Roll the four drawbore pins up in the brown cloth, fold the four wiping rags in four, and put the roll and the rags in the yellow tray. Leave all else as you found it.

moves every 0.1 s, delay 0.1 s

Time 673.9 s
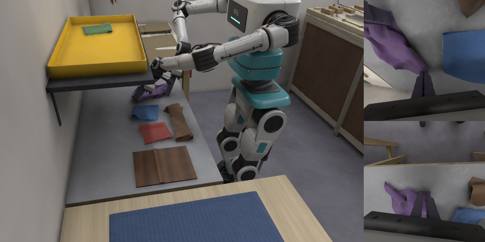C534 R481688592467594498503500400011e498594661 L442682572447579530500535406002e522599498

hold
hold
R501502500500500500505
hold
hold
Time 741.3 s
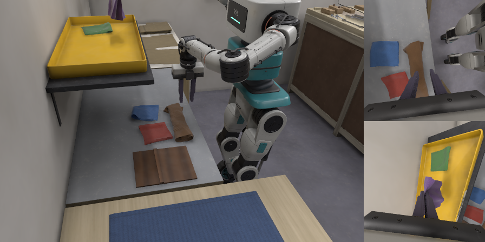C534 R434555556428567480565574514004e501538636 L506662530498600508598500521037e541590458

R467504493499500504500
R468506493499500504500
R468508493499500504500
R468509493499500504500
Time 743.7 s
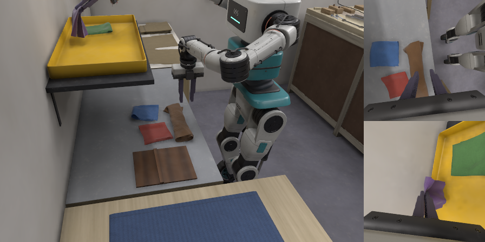C534 R395571547420556478555583512004e495552618 L506662530498600508598500521037e541590458

R495509499 L500500500
R499509500500500500500
R504509501500500499500
R509509502500500498500
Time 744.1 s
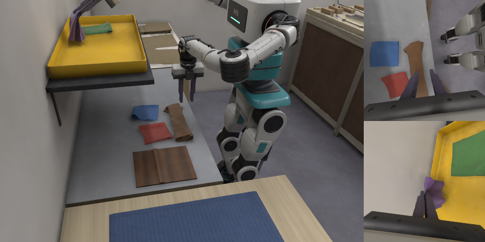C534 R394575547420556478555582512004e494555617 L506662530498600508598500521037e541590458

R511509503500500498500
R511509503500500498500
R511509502501500497500
R510509502501500497500
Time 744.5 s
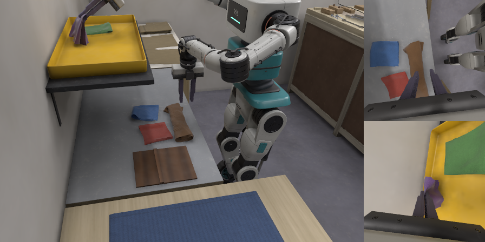C534 R398579548422559478558581512004e494555622 L506662530498600508598500521037e541590458

R511508502501500497500
R511508502500500497500
R510508502500500497500
R510509502501500497500
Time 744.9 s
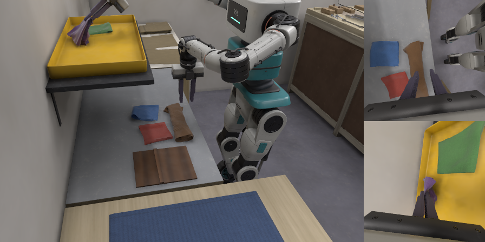C534 R403582549425562479561578513004e493555625 L506662530498600508598500521037e541590458

R510509502501500497500
R510510503501500497500
R510510503501500496500
R510511502501500495500
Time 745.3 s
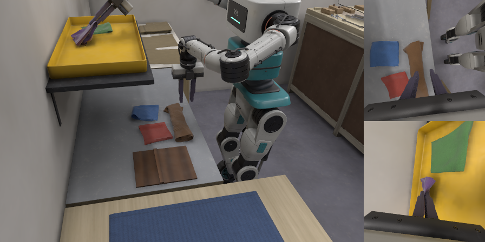C534 R407586550427565480564576514004e493556627 L506662530498600508598500521037e541590458

R510511501502500495500
R509511501502501496500
R509511502501501496500
R508510502501500496500
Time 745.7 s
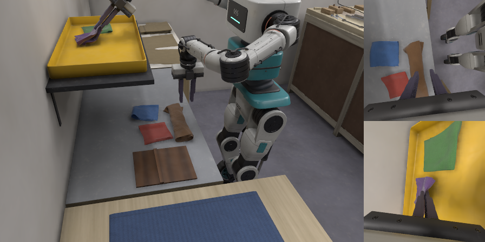C534 R412591550432571482569570515004e493556628 L506662530498600508598500521037e541590458

R507509502501500496500
R508509502501501497500
R508509502501501497500
R506508502501500497500
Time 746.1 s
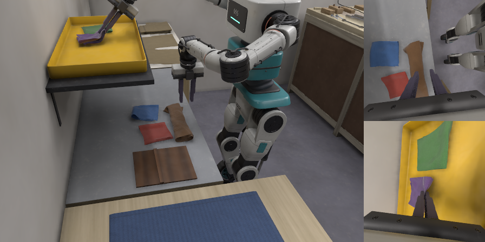C534 R415595551435574483573567515004e493557629 L506662530498600508598500521037e541590458

R504506501501500497500
R503504500
R502502500
hold
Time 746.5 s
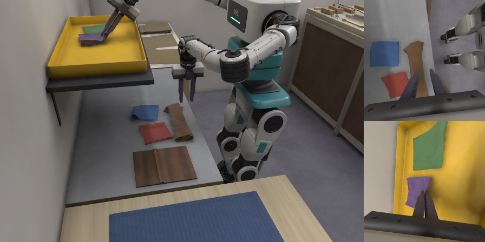C534 R417598552438577484575564516004e492558629 L506662530498600508598500521037e541590458

R500500500
hold
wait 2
R498499500500500500510
R497498499
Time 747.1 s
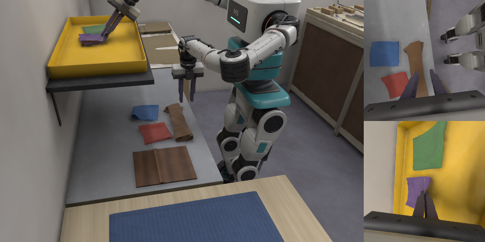C534 R417598552438577484575564516004e492558629 L506662530498600508598500521037e541590458

R497497499
R498497500500500500516
R499498500
R500499500
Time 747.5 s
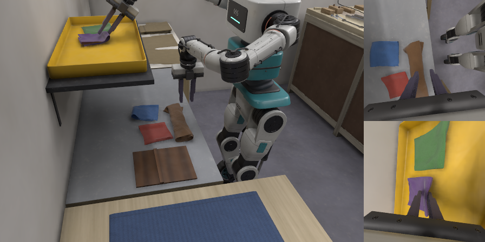C534 R416597552438577484575564516020e492557628 L506662530498600508598500521037e541590458

R502499500
R504499501
R507499502
R510500503
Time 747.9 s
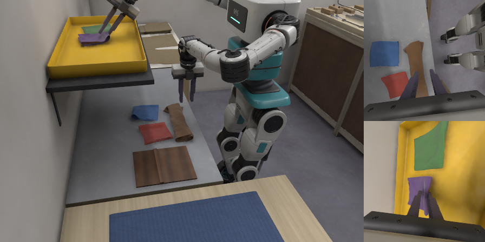C534 R417596552438577484575564516020e492557628 L506662530498600508598500521037e541590458

R512500503
R512499502500500500503
R512498502
R512498503500500499504
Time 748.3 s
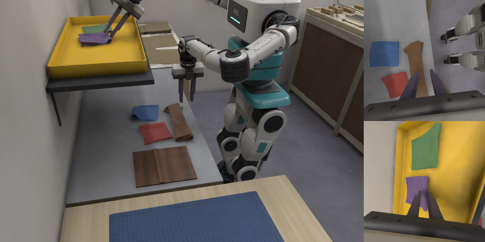C534 R422596553437576484575565516021e493556632 L506662530498600508598500521037e541590458

R512496503
R512494503
R511492502
R511490502
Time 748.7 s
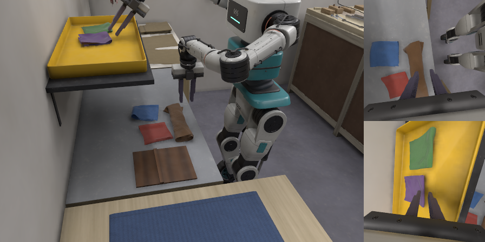C534 R427594554438577484575564516024e493555635 L506662530498600508598500521037e541590458

R510487502
R509485502
R505490501
hold
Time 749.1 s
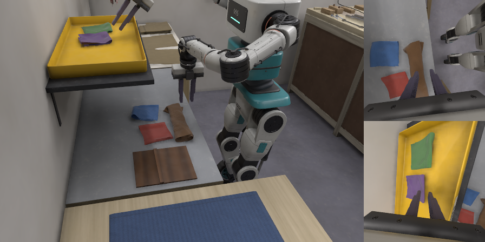C534 R432588555438577484575564516024e494552636 L506662530498600508598500521037e541590458

hold
hold
R502496501 L498500502500496500500
R504491501500500499503 L495499503500492501503
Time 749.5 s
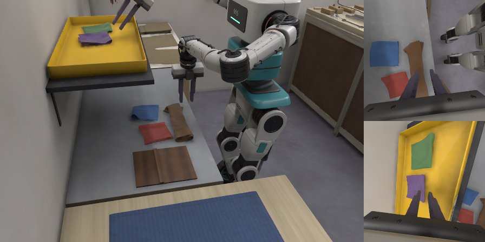C534 R432588555438577484575564516024e494552636 L506662530498600508598500522037e541590458

R506486503 L492499505500489502500e495498505
R508484504501500498504 L489499507501486502504e494498506
R510483506501500498500 L488499508501485502500
R510484507500500498505 L488499508501485502500
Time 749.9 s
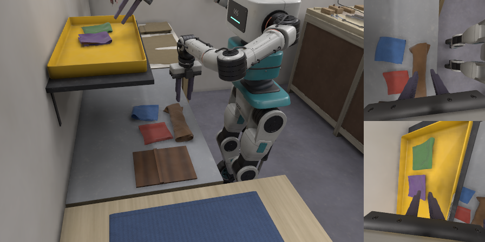C534 R435581556440578485577562516028e496549636 L502662532495600508592502540041e539589460

R511487508500499498500 L487500508501485502500
R512489509501499497500 L487500509501485502504
R513492509501500497500 L486500509501485502500
R513494510500500497506 L486500509501485502500
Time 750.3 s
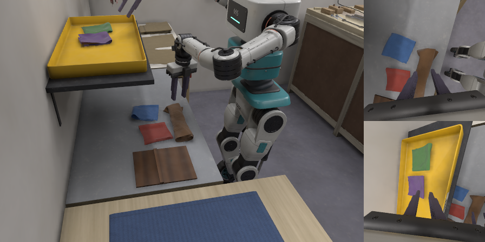C534 R440576560443580485579559517029e497546639 L496662536490599507580504560045e536590463

R515496513500500497500 L485501509501485502500
R517497516501500496503 L484502510501485502504
R518498519501500495500 L483503511501485502500
R519498521501500495504 L482504511500485502500
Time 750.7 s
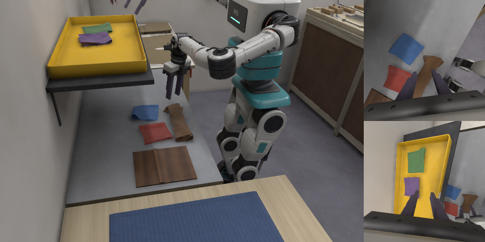C534 R447574566447583485581555518038e498545644 L490662540486599506564505577049e533592468

R521499524501500495500 L482506511500485502500
R522499526500500495505 L482507511501485503504
R521499527500500495500 L482507511501485503500
R520499527501500495504 L482507510501485502500e492503517
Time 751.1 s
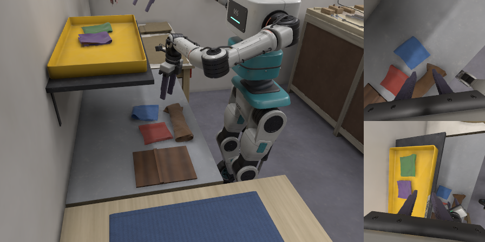C534 R456573577453587485585550518047e501545653 L482665545482598503544506589053e529594476

R519500525501500495500 L483506509501485502500e492501517
R519502524501500494504 L483506508501486502503
R519506524501500494500 L484507508501488502500
R518511524501499494504 L485507507500489502500
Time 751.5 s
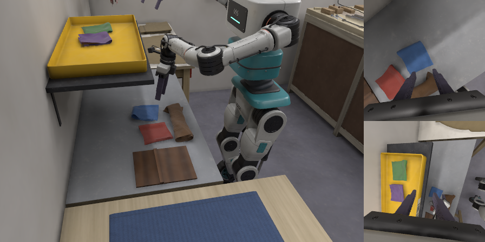C534 R463574587458590486588544519055e504547662 L475668548480598500526506596056e525596483

R518517525501499494500 L485508507500490502500
R518522525501500493504 L486508507501491502500
R517527525501500493500 L486508507501491502500
R516530524500500494504 L486508505501490502500
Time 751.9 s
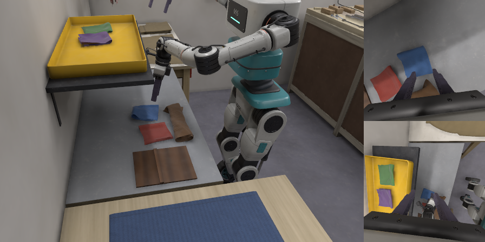C534 R472582599468594487592535520063e508552672 L468672552478597497508505600056e523598490

R515531523500500494500 L487508505500490501500
R514532521501500494504 L489508504500491501500
R511532518501500494500e513514518 L490507502501492502500
R509530515501499494500 L491506500501493502500
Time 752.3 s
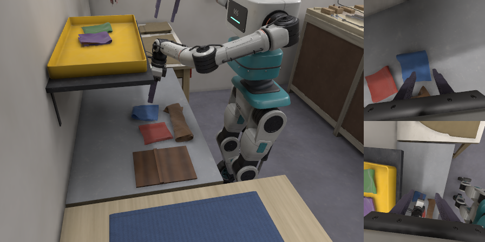C534 R478596609475596487594527520071e513560683 L462675554477597494494505600056e522600497

R508530514500499494500 L492505500
R507531513500500495505 L493506501
R507533512501500495500 L493506500
R506534511501500495500 L494505500
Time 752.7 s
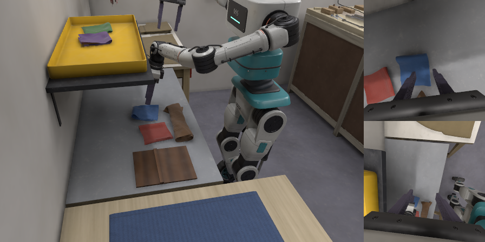C534 R482610615483598487596519521076e518567689 L459678554476597493489504599056e522601500

R505535510501500495500 L495504500
R504534508500500495504 L496504500
R503528506500500496500 L496503500
R501519504 L498502500
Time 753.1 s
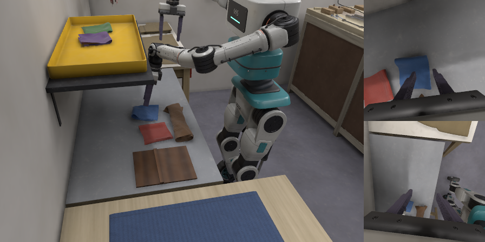C534 R484625619491599488597511521080e522572693 L457680554476597493489504599056e522602502

R500510501
R500503500
hold
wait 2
L499506500
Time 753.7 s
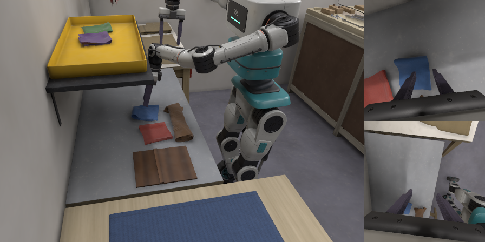C534 R484629619492599488597511521080e523574694 L456680554476597493489504599056e522602503

L499513500
L500515500
L501512500
L500509500
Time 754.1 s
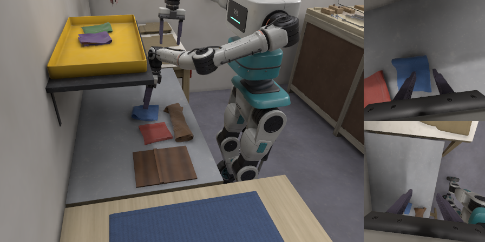C534 R484628619492599488597511521080e523574694 L456684554476597493489504599056e523604504

L500508500
L500507500
L500505500
L500503500
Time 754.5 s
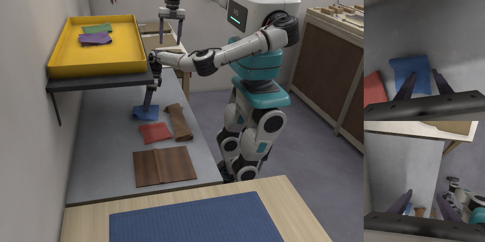C534 R484628619492599488597511521080e523574694 L456688554476597493489504599056e523606505

hold
R500500500500500499500
hold
hold
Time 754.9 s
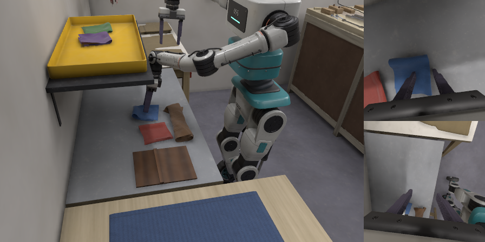C534 R484628619493599488597510521080e523574694 L456688554476597493489504599056e523607505

L501501499500500500496
L501501497500500500491
L500501496
L500501496499500499486
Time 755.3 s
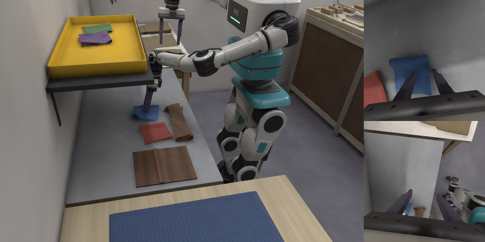C534 R484628619493599488597510521080e523574693 L456688553476597493489504599049e523607505

L500501497
L500501497499500500491
L501501496
L501502496500499500496
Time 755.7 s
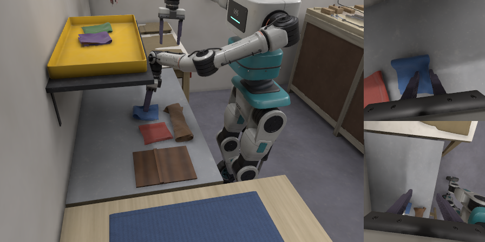C534 R484628619493599488597510521080e523574693 L456688552476597492489506599034e523606505

L500501496499499500500
L500501496499500500493e498496499
L500501496499500500500
L500501496499500499495
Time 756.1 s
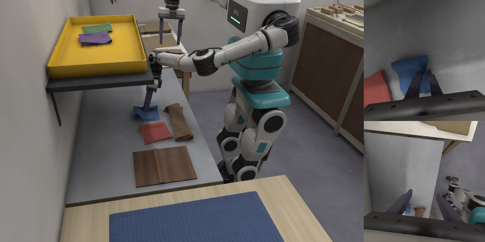C534 R484628619493599488597510521080e523574693 L457688551476597491489507599023e523606504

L500501496498500499500
L500501497498500500493
L500501496
L500502496499500500500
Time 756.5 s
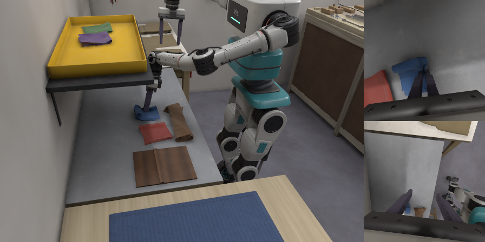C534 R484628619493599488597510521080e523574693 L457688549476596488489509599012e523605504

hold
hold
L500501498499500500496
hold
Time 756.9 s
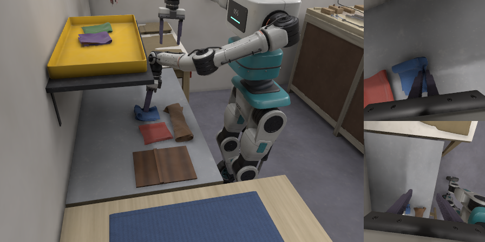C534 R484628619493599488597510521080e523574693 L457688548476596488489510599008e523605504

L500502499500500500497
L500502498
hold
L500501498
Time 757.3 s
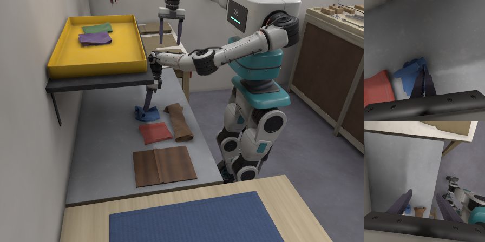C534 R484628619493599488597510521080e523574693 L457688548476596487489510599005e523605503

hold
hold
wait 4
L501499499
L501497498
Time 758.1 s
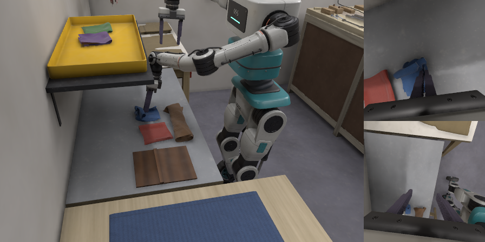C534 R484628619493599488597510521080e523574693 L457688547476596487489510599005e523605503

L502493498
L503489498
L503487498
L504487498
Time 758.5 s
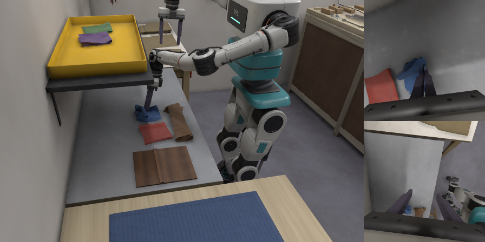C534 R484628619493599488597510521080e523574693 L458685546476596487489510599005e523604500

L505486498
L505485498
L506484498
L506484497
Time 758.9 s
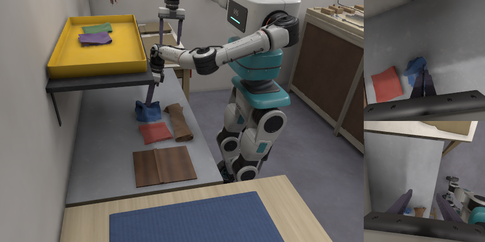C534 R484628619493599488597510521080e523574693 L460678546476596487489510599005e523601497

L507482497
L508482498
L507485499
L505489499
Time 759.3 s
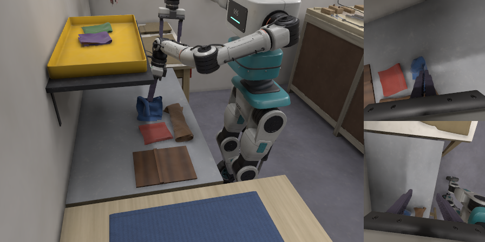C534 R484628619493599488597510521080e523574693 L463671545476596488489510599005e523598492

hold
hold
hold
hold
L500500500
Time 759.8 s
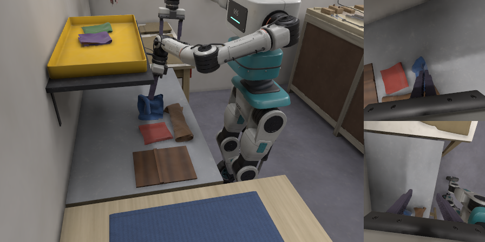C534 R484628619493599488597510521080e523574693 L464669544476596487489510599005e523597491

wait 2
L500502500
L500504500e499498501
L500507501
L500508501
L500509501
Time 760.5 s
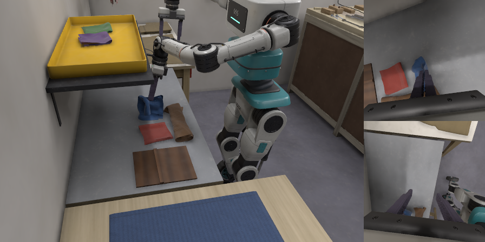C534 R484628619493599488597510521080e523574693 L464670544476596487489510599005e523597492

L500510501
L500511502
L499511503
L499512505
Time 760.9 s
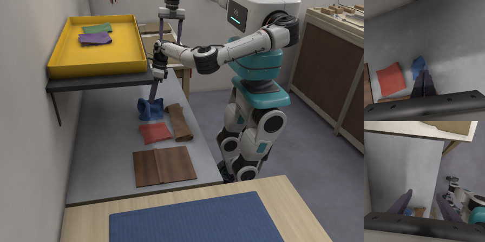C534 R484628619493599488597510521080e523574693 L464675545476596487489510599005e523599493

L500512506
L500511506
L499511506
L499511506
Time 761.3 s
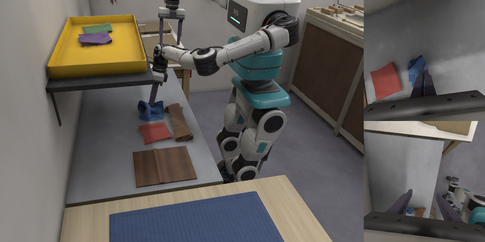C534 R484628619493599488597510521080e523574693 L464680547476596487489510599005e523602496

L500510505
L500509505
L499509505
L499508503
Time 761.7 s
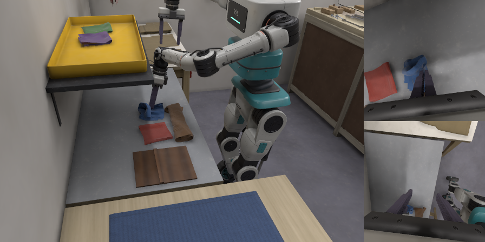C534 R484628619493599488597510521080e523574693 L464684550476596487489510599005e523604499

L500505502
hold
hold
hold
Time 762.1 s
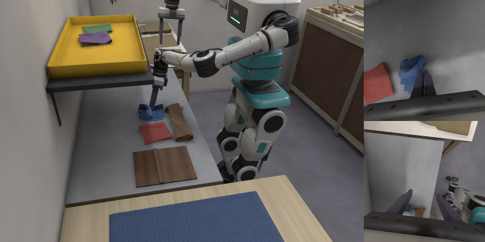C534 R484628619493599488597510521080e523574693 L464686551476596487489510599005e523606500

L500501496500500500510
L500501493
L501501493
L501501495500500500508
L500501499502500500500
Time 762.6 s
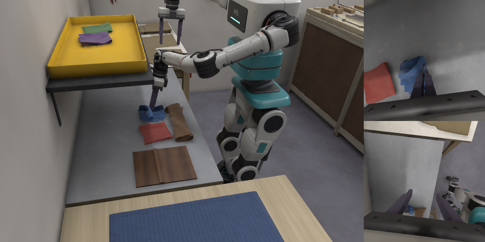C534 R484628619493599488597510521080e523574693 L464687549476596487489510599005e524606498

L499501502503500500507
L499501504504500500500
L500501505504500500517
L500501505504500500500
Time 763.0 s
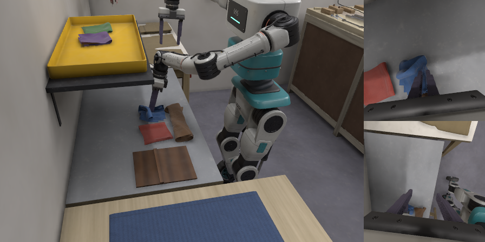C534 R484628619493599488597510521080e523574693 L463687549476597491489506599013e524606497

L499501506504500501520
L499500506503500501500e499498499
L499500507501500500510
L499500508
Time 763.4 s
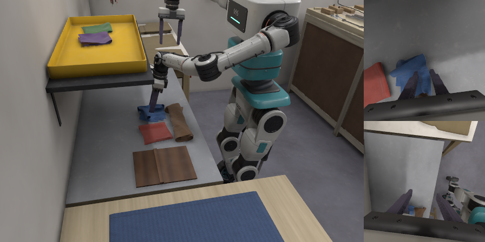C534 R484628619493599488597510521080e523574693 L463688551475597496489501599041e525607496

L500500508501500500511
L500500505
L500500504
L499498502
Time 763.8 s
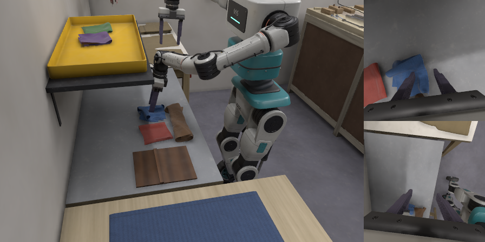C534 R484628619493599488597510521080e523574693 L463687554475597497489500599062e524607498

L499494501
L500490500
L500487500
L500484500
